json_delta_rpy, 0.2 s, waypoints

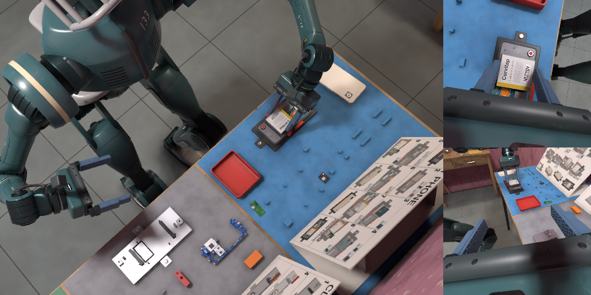R 287 -232 201, 35 88 -32, 94 -30 18, 110. L 429 196 46, -4 -56 -83, -100 6 1, 57. Base. Camera 791 -321 1400, -29 24 -93, 73 68 -5

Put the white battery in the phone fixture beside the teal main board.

{"right": {"position": {"x": 0.1, "y": 0.0, "z": -0.2}}, "left": {"position": {"x": 0.9, "y": -0.5, "z": -3.0}, "grip": 0.47}}
